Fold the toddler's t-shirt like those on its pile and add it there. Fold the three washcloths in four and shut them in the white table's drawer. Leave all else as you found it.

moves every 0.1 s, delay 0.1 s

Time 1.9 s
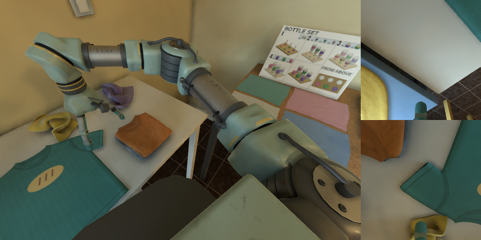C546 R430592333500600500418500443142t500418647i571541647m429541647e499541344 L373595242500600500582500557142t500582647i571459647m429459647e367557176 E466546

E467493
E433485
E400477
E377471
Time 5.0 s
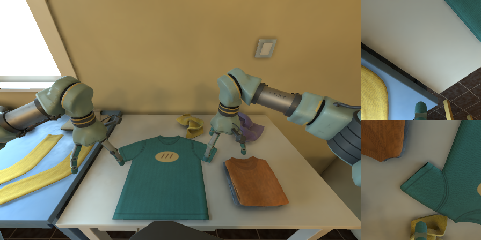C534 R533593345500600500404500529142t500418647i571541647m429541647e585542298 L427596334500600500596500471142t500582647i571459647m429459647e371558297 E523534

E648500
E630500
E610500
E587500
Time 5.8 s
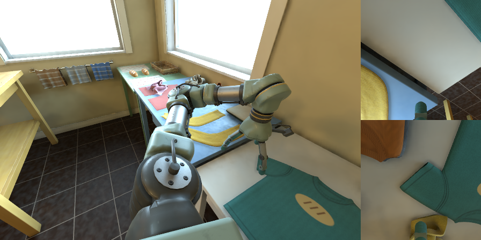C535 R621597253500600500480500598142t500418647i571541647m429541647e605546185 L560600341500600500520500402142t500582647i571459647m429459647e501562372 E579534

hold
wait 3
E499500
E487503
E464509
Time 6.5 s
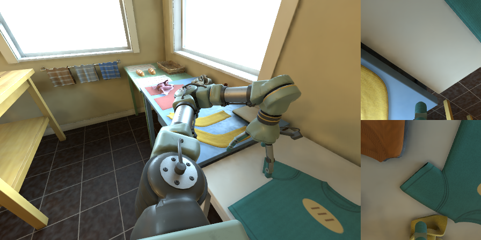C535 R622598247500600500484500599142t500418647i571541647m429541647e603547180 L565600338500600500516500401142t500582647i571459647m429459647e507562371 E580534

E432517
E400525
E372532
E352537
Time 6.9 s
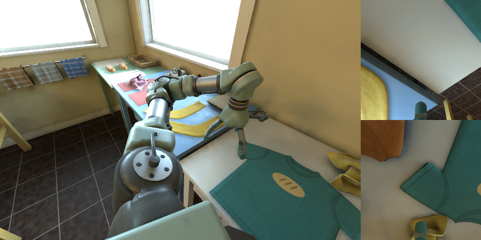C538 R617596269500600500467500594142t500418647i571541647m429541647e610545199 L545599349500600500533500405142t500582647i571459647m429459647e483561372 E567538

E342539
E342539
E352537
E371532
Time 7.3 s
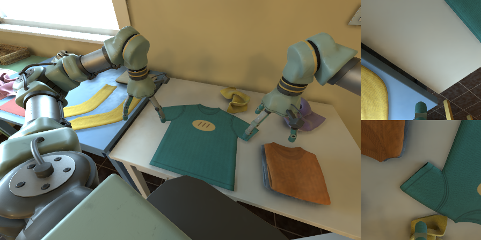C546 R574592331500600500418500558142t500418647i571541647m429541647e609541270 L470595354500600500581500442142t500582647i571459647m429459647e405557337 E530547

E399525
E434516
hold
hold
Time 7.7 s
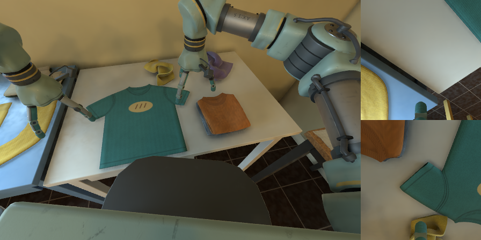C553 R507589354500600500400500508142t500418647i571541647m429541647e567538319 L405592321500600500600500491142t500582647i571459647m429459647e358553273 E503554

hold
hold
hold
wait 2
B500502506
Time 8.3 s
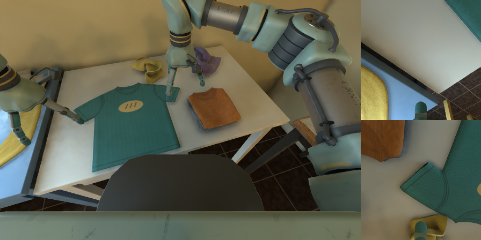C555 R501590354500600500400500500142t500418647i571541647m429541647e564539324 L402593312500600500600500500142t500582647i571459647m429459647e360554260 E500554

B500508520
B500515538
B500522553
B499525562
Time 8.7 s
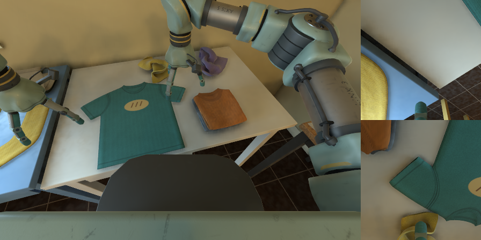C555 R497590354500600500400500498142t500418647i571541647m429541647e560539325 L399592310500600500600500502142t500582647i571459647m429459647e357554257 E500554

B499526562
B499523556
B500517542
B500509524
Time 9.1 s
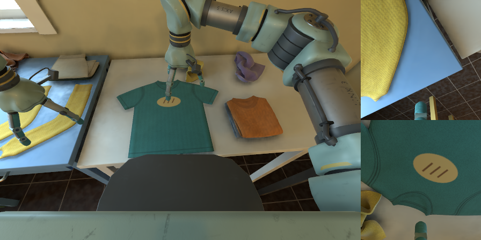C555 R493590355501600500400501499142t500418647i571541647m429541647e557539326 L394593313501600500600499501142t500582647i571459647m429459647e353555260 E500554

hold
hold
hold
hold
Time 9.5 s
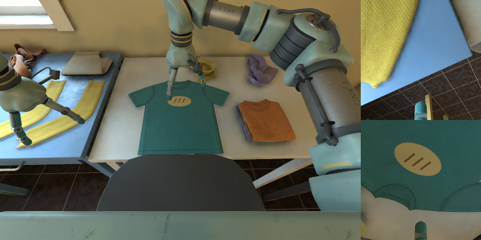C554 R504589360500600500400500499142t500418647i571541647m429541647e568538331 L405591317500600500600500501142t500582647i571459647m429459647e363553266 E500554

hold
R499498499
hold
hold
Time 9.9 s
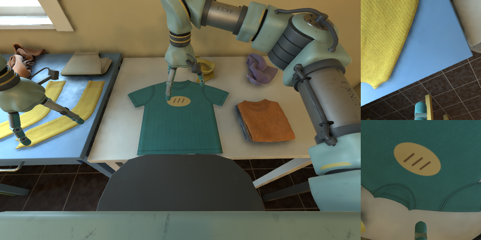C556 R496591353500600500400500499142t500418647i571541647m429541647e560540324 L398594310500600500600500501142t500582647i571459647m429459647e357556258 E500554

hold
hold
hold
R502499499500499500500t500504500i497498500m503498500 L503499501500498500500t500496500i496502500m504502500
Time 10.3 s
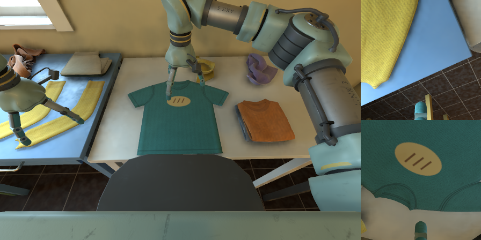C556 R497591353500600500400500499142t500418647i571541647m429541647e560540323 L398594310500600500600500501142t500582647i571459647m429459647e356556258 E500554

R504499501500497500500t500512500i490494500m510494500 L506498504500496500500t500488500i489506500m511506500
R506499502500495500500i490494500m510494500 L511498508500493500500t500488500i490506500m510506500
R508499503500493500500t500510499i491495499m509495499 L515498512500490500500t500490500i491506500m509506500
R509500504500491500500t500507500i491495500m509495500 L518499516500487500500t500494500i491506500m509506500
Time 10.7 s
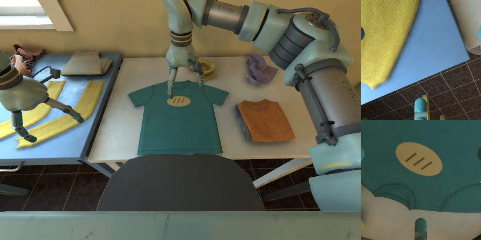C556 R497591353500600500400500496128t500428647i562536647m438536647e561540324 L400594311500600500600500505127t500572647i562464647m438464647e357556260 E500554

R510500505500489500500t500506500i490495500m510495500 L520499518500485500500t500495500i490505500m510505500e511501527
R511500505500488500500t500505500i490494500m510494500 L521499519500484500500t500495500i490505500m510505500e513498529
R511499506500488500500t500506500i490494500m510494500 L522498519500484500500t500494500i490505500m510505500e514496529
R511500505500488500500t500507500i490494500m510494500 L522498519501484500500t500493500i490506500m510506500e514499527
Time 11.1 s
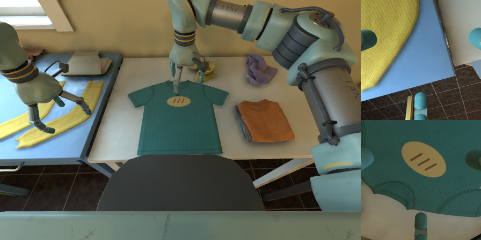C556 R500592355500600500401500484106t500436647i551530647m449530647e563539323 L406594317500600499598500522106t500564647i551470647m449470647e361557269 E500554

R511499506500488501500t500508500i490494500m510494500 L522498520501485500500t500492500i490506500m510506500e515498527
R511499505501488501500t500508500i490494500m510494500 L522498520501484500500t500491500i490506500m510506500e515498526
R511500505500489500500t500509500i490494500m510494500 L522499520500484500500t500491500i490506500m510506500e516497526
R511500505500489500500t500509500i496497500m504497500 L522499520500484500500t500491500i496503500m504503500e517496526
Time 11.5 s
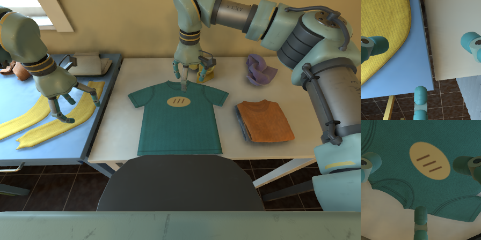C555 R508591361500600500404500471082t500445647i540523647m460523647e569538326 L417593329500600500592500539082t500555647i540477647m460477647e369555283 E500554

R511499506500489500500t500510500i496498500m504498500 L522498520500484501500t500491500i496502500m504502500
R511500505501488500500t500508500i499500500m501500500 L521499519500484501500t500489500
R511499505501488500500t500508499i486492497m514492497 L522498519501484500500t500492499i487507497m513507497
R511499505500488500500t500503500i499499500m501499500 L522498519501484500500t500497500i499501500m501501500e519498523
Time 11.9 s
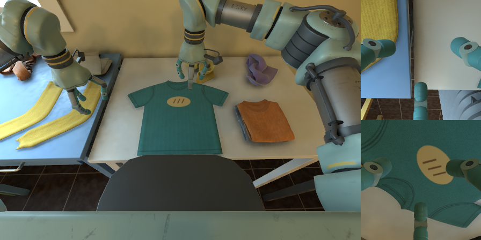C555 R512592364500600500409500458066t500457647i534520647m466520647e571537326 L424593337500600499583500556065t500543647i534480647m466480647e375554292 E500554

R511499505500488500500t500508498i491495497m509495497 L522499519501484500500t500498500e518497521
R511499505500488500500t500502500i505503501m495503501 L521498519500485500500m495497501e519494521
R511499505500489500500 L521498519500485500500e519495520
R511500505500489500500t500498501 L521498519500484500500
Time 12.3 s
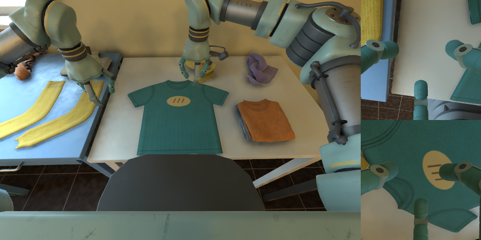C556 R510592362500600500417500444050t500464646i527516645m473516645e568537322 L427594339500600500570500571059t500539647i532482647m468482647e377554294 E500554

R510500505500489500500 L522499519500484500500
R510500506500488500500 L522499519501484500500
R510500506500488500500 L521499519501484500500
R511500506501488500500 L521499518501484500500e522495518
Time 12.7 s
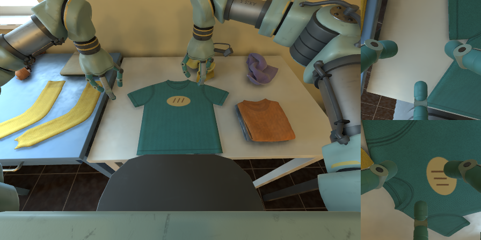C556 R514592364500600500425500434059t500462646i532519647m468519647e570536321 L434593346500600500556500583060t500538647i533481647m467481647e384552300 E500554

R510500505501488500500 L520498518500484500500e523495517
R510500505500488500500 L520498518500484500500
R510501505500489500500 L520499517500484500500
R510502506500489500500 L520500517500484500500
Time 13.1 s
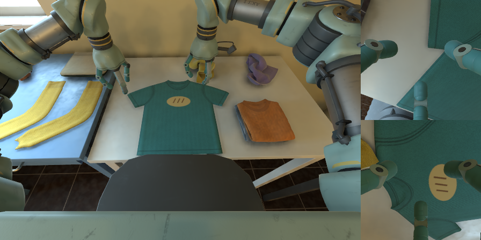C556 R517593367500600500435500424059t500462646i532519647m468519647e571536321 L440594353500600500539500592060t500538647i533481647m467481647e391552306 E500554

R510502506500489500500 L520500517500484500500e523497515
R510503506500489500500 L520501516501484500500e524498514
R510505505500489500500 L519503516501484500500e523499513
R509509505500489500500 L519508515501484500500e524507512
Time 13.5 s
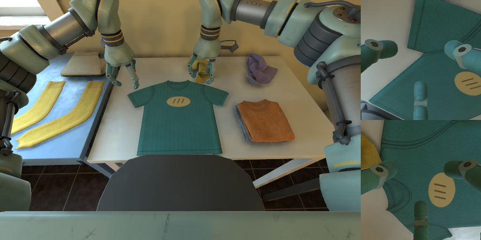C555 R525593373500600500445500416059t500462646i532519647m468519647e576535324 L452593364500600500521500598060t500538647i533481647m467481647e403550316 E500554

R509511506500489500500 L518511516500484500500
R508514506500489500500 L518514515500484500500
R509515506501490500500 L517515515500484500500e524507510
R509516505501490500500 L518516515501485500500e525507510
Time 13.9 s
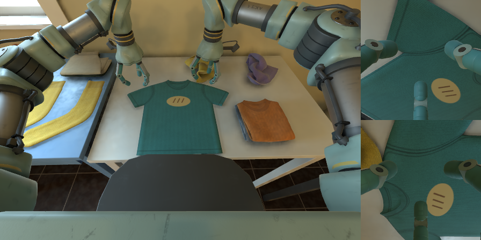C556 R523598372500600500458500409059t500462646i532519647m468519647e572538321 L453598365500600500501500600060t500538647i533481647m467481647e406553315 E500554

R509516505500490500500 L518516514501485500500
R508514505500490500500 L516515513500486500500
R507513505500491500500 L514513512500487500500
R505509503500493500500 L511509509500490500500
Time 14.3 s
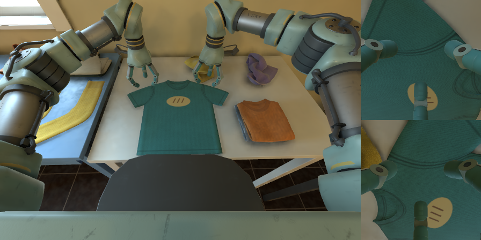C556 R526604374500600500469500405059t500462646i532519647m468519647e573541321 L459604371500600500483500599060t500538647i533481647m467481647e414556318 E500554

R504506502500495500500 L508506506501492500500
L505503503
hold
R500499499
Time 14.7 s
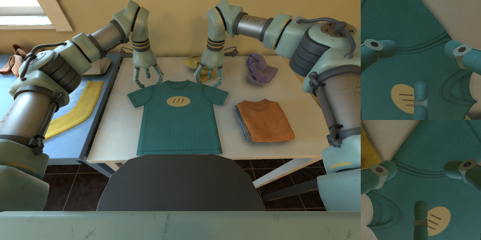C556 R527607375500600500476500403059t500462646i532519647m468519647e573543321 L462607374500600500473500596060t500538647i533481647m467481647e418558319 E500554

L500498499500500500500
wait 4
R500498498 L500498498
R500497497 L500497497
hold
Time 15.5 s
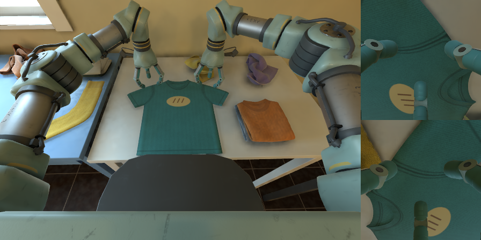C556 R527607375500600500476500403059t500462646i532519647m468519647e573543321 L462607374500600500472500596060t500538647i533481647m467481647e419558319 E500554

hold
hold
hold
R500499499500497500500 L500500499500502500500
R501500499500494500500 L499500499500505500500
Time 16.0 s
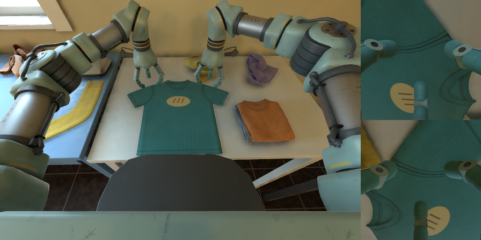C556 R527607375500600500476500403059t500462646i532519647m468519647e573543321 L462606374500600500472500596060t500538647i533481647m467481647e418558319 E500554

R501502499501490500500 L499502499500510500500
R501503500501487500500 L499502500500513500500
R501504500500483500500 L498503500500517500500
R502504501500481500500 L498504500500519500500
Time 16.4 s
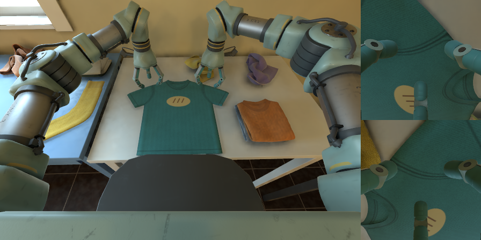C556 R527607375500600500486500401059t500462646i532519647m468519647e573543321 L462607374500600500481500598060t500538647i533481647m467481647e418558319 E500554

R502504501500480500500 L498504500500521500500
R502504500500479501500 L498504500501521500500
R501504500500479500500 L498504500501521500500
R501505500500479500500 L498504500500521500500
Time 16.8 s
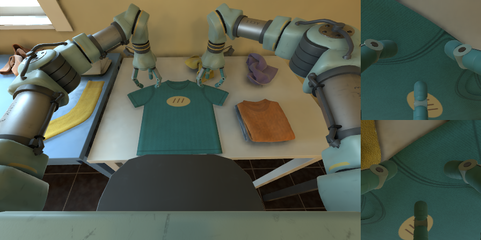C556 R528609376500600500509500400059t500462646i532519647m468519647e573544321 L461609374500600500505500600060t500538647i533481647m467481647e418557319 E500554

R501505501500479500500 L498505500500521500500
R501505500500479500500 L498505500500521500500
R501505500500479500500 L498505500500521500500
R501505500500479500500 L499505500500521500500
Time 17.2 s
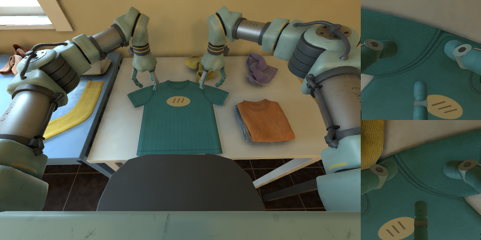C556 R528611377500600500534500406059t500462646i532519647m468519647e572544322 L461611375500600500530500595060t500538647i533481647m467481647e418557319 E500554

R501506500500480500500 L499506499500519500500
R501507499500483500500 L500506499501517500500
R500508498500489500500 L500508499500511500500
R500508498 L499509499500506500500
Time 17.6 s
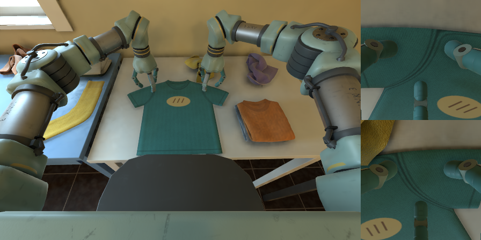C556 R529614377500600500555500417059t500462646i532519647m468519647e572545322 L460614375500600500551500586060t500538647i533481647m467481647e417557319 E500554

R500508499 L500509499
R500508499 L500508498
R500506499 L500506498
R500504498 L500504498
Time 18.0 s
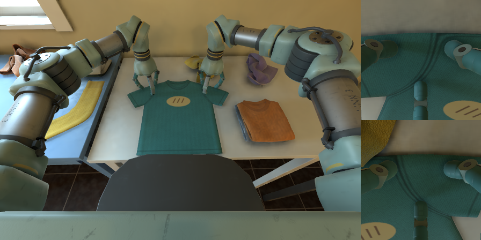C556 R529617377500600500559500419059t500462646i532519647m468519647e572547322 L460617375500600500556500583060t500538647i533481647m467481647e418559319 E500554

R500502498
L500500499
hold
hold
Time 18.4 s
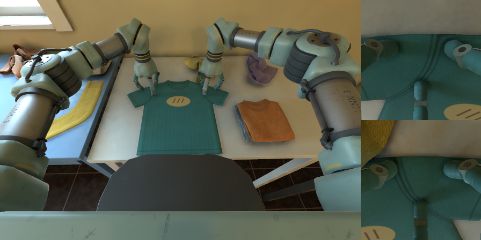C556 R528618377500600500559500419059t500462646i532519647m468519647e572548322 L460618375500600500556500583060t500538647i533481647m467481647e418560319 E500554

R500500499i501501500m499501500 L500500499
R500501499 L500501499
Li501499500
hold
Rm499500500 Lt500499500i499500500
Rt500510498i488493497m512493497 Lt500491498i489506497m510506497
Rt500520494i476486491m524486491 Lt500483495i479512493m520512493
Rt500527490i468481484m532481484 Lt500478493i474515489m527516489
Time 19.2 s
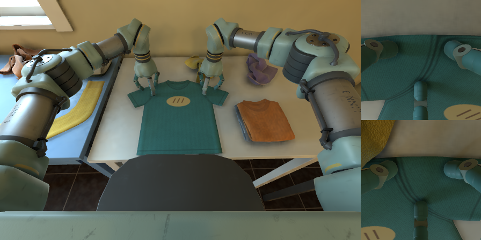C556 R528619377500600500559499419056t500464646i531518646m469518646e571548322 L460619375500600500556500583056t500536647i531482646m468482646e418560319 E500554

Rt500518494i479488491m521488491 Lt500487496i485509494m516509494
Rt500505500i495497500m505497500 Lt500496500i496502500m505503500
Rt500497505i503503506m497503506 Lt500501503i504498505m496498505
Rt500496504i504504505m496504505 Lt500503503i506497505m494497505
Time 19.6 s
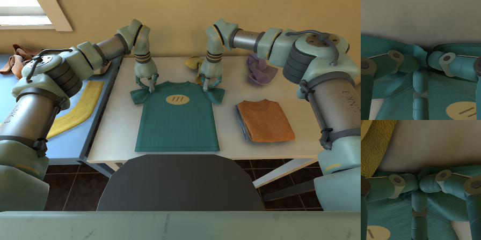C556 R528619377500600499559499419005t500486640i508503638m492503638e572548322 L460619375500600500556500583011t500518641i509494639m490494639e418560318 E500554

Rt500496503i505504504m495504504 Lt500503502i505497503m494497503
Rt500494501i510506504m490506504 Lt500507502i509495503m491495503
Rt500487502i515509504m485509504 Lt500511502i513493503m487493503
Rt500485502i515509503m485509503 Lt500512502i513493503m487492503
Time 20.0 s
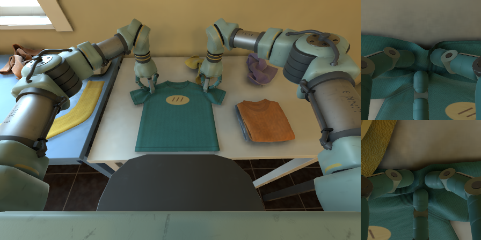C556 R528619377500600500559500419018t500481644i514508643m486508643e572548322 L460619375500600500556500583023t500522644i516491644m484491644e418560319 E500554

Rt500488502i512507502m487507502 Lt500510502m488493503
Rt500491501i510506501m490506501 Lt500508501i506496501m492495501
Rt500497500i508505501m492505501 Lt500506501i505496501m494496501
Rt500499500m493504501 Li505497501
